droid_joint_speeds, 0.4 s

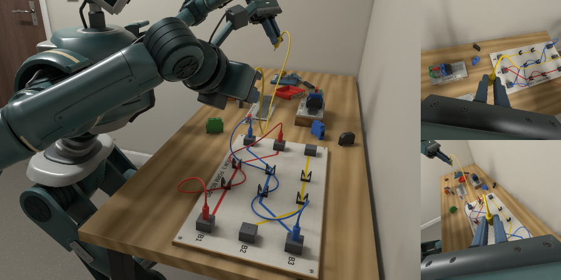R joints 107 79 -80 110 -47 62 -32, 439 -232 299, 37 78 -51, 90 -43 -1, 13. L joints 140 71 -107 109 -70 76 8, 455 280 301, 51 -33 -79, -54 -84 0, 13. Torso joints 279. Base. Camera 506 -807 498, -20 87 -45, 97 23 1

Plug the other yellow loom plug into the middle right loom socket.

[-0.30, -0.01, -0.04, -0.61, 0.17, 0.20, -0.70, 1.00, -0.69, -0.18, 0.10, -0.46, 0.54, -0.67, -1.29, 1.00, 0.000, 0.000, 0.000, 0.000]
